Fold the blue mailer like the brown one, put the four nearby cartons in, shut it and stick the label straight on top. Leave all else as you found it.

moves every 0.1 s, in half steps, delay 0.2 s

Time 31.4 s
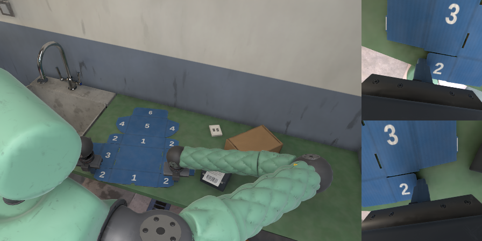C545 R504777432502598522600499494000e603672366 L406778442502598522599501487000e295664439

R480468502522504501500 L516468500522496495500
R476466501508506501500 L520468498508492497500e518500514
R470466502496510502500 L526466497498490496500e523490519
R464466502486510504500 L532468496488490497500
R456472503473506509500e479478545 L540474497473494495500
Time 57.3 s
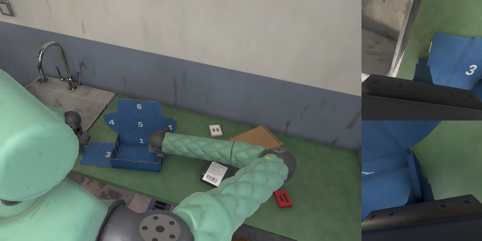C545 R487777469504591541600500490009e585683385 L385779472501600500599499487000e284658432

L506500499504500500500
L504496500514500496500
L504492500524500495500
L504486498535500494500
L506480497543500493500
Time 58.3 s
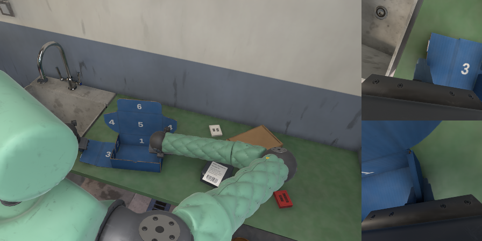C545 R487776469504591542600500491009e585683385 L387774472504593538599501488000e278661426

L534466496486504465500
L539474493473508463500
R496506502 L543480493463510462500
L546484496463512460500
L546488496465512458500
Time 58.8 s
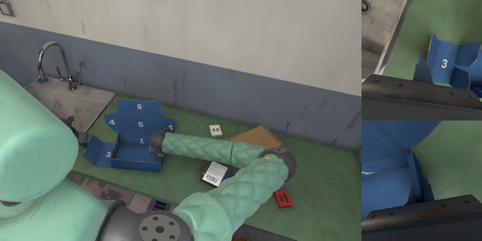C545 R487777469505591541600500490009e585683385 L394766471525592531597478488000e273657421

L538500497469510463500e509522505
L522528495473508477500
L507556495479508491500
L501566496488506501500
L501558496497502506500
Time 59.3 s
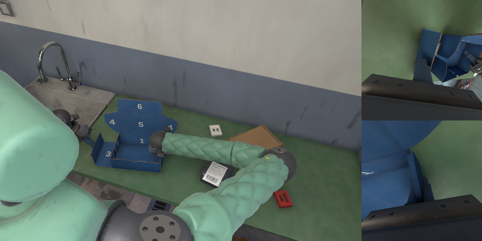C545 R487777469505591541599500490009e585683385 L404766470553585501584447492000e275659422

L501534496501500508500
L502510498
L504492498500500504500
L506480497500500500514e503488506
L508470497500500496500
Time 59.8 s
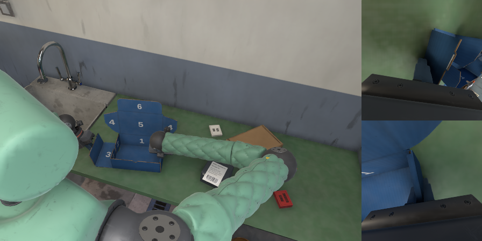C545 R487777469505591541600500490009e585683385 L404776470551586496586449492000e279663426

L510464497499500492522
L520458496499500492500
L532456494501500494500
L544458495
L554462493
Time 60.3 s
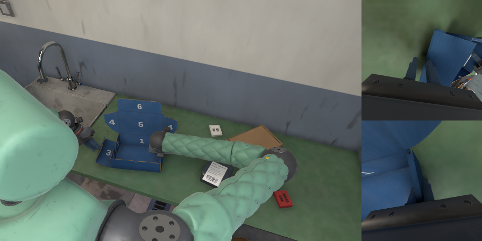C545 R487777469505591542599500490009e585683385 L406769470553584495584446492021e278661425

L558470493500500502500e537494536
L558478493501500506503e546492543
L556488493502500514500e554490550
L554498493503500522510e565490556
L550506494502500530500
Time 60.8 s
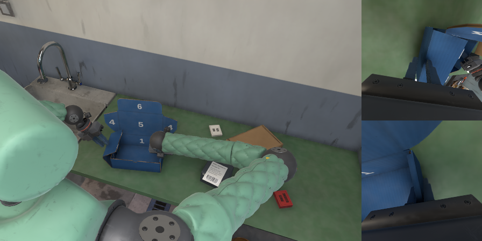C545 R487777469505591542599500490009e585683385 L419760469553584495584446492022e284659432

L540508495502500532500
L524506495502500520500
L508504497
hold
hold
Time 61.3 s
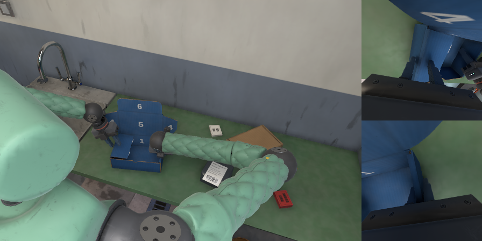C545 R487776469505591542599500490009e584683385 L431760468535594496593465491032e299656444

L501514508513498523506
L506528519524496545500
L509538523534496548500e608492559
L502544518537494540500
L496544515537494524500
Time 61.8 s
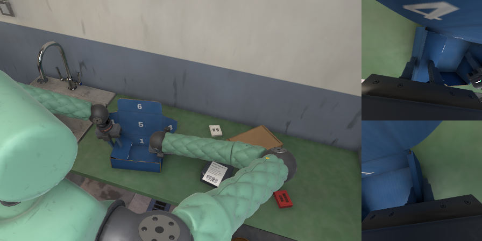C545 R487776469505591542599499490009e585683385 L432762469521598504597480490038e308655449

L494540513531496506497
L493538507522500499500
L493532505512500499495e512520503
L494518503
L494510501502500500487
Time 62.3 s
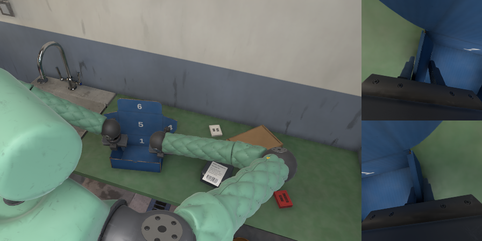C545 R487776470505591542600499490009e584683385 L432774473503595531600500491036e320660454

L492504499
L494502499500500500490
L492502499500500500490
L494502499500500500492
L494502499500500500493
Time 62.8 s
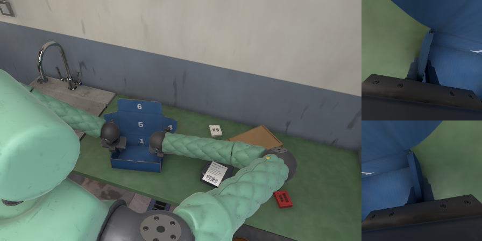C545 R487776469505591542600499490009e585683385 L430776474503595532600500491016e320661454

L498502498500500500495
L498502498500500500495
hold
hold
hold
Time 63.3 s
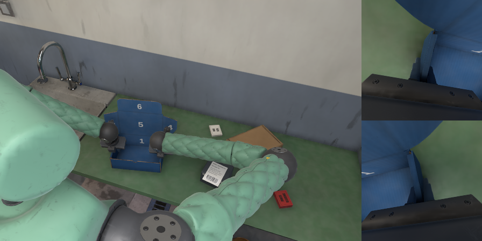C545 R487776470505591542600500490009e585683385 L429776474503595532600500491009e319661454

hold
hold
hold
R498508500508500501508 L500506504510500499508
L499512508520500498500
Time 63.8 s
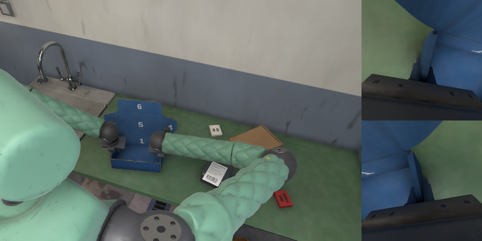C545 R487776470505590542600500490009e585683385 L429776474503595532600500491008e319661454

L499520512524500497500
R496508502508500499513 L499528512522500497500
R497502504 L499534510518500498508
R497496508506498499500 L499540506e512528501
R499496508 Le516526502
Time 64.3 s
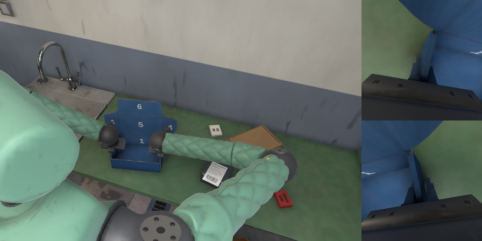C545 R487776470504590543600500490022e585683385 L430776475503591541600500491010e319663453

R499498506 L497540504
L497540506
hold
hold
R498444496e514468500 L497520506512500499512
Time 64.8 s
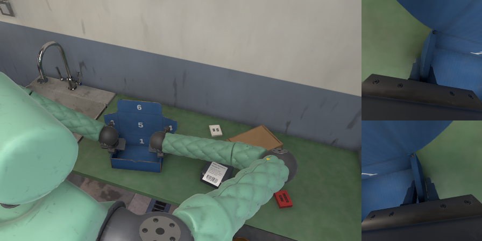C545 R487776471504589545600500491022e585684385 L430777475503591541600500491010e319663454

R501390490500500500540e526442497 L497502506
R510362487500500500540e537424489 L499496504
R527382476498498498540e543432475 L498486502
R567428470494494499540e558440449 L496450497
R604478463490492499532e569458421 L497406490
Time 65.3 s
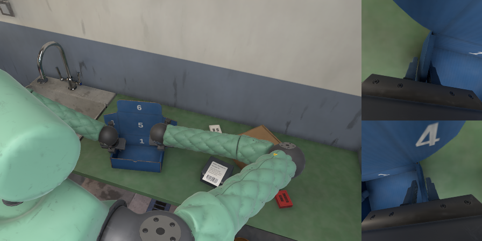C545 R488759469504589545600500491026e589674384 L430776476504591542600500491022e319663454

R626506458488490499500e571468407 L497382488
R629512466486490500500e562468412 L495384489502500498500
R619512503486490500500 L480412488492504487500
R605508548488490499500 L463442491481506476500
R585504584490492497500 L448472490474508469500
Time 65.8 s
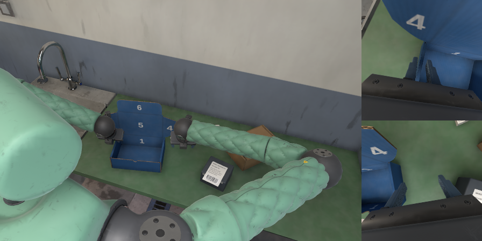C545 R514751461501593537600500499080e606662365 L430754474504589545600500491022e313652452

R573500602490492497500e479488541 L446480490472508465500
R570500610490492499500e470490554 L446482487469510463500e404484427
R576500612490492499500e465498559 L446478487469510461500e414484424
R574502612490492499500e457506564 L448478486469510461500e422488427
R572502608490492499500e450512569 L448478486471510461500e431500430
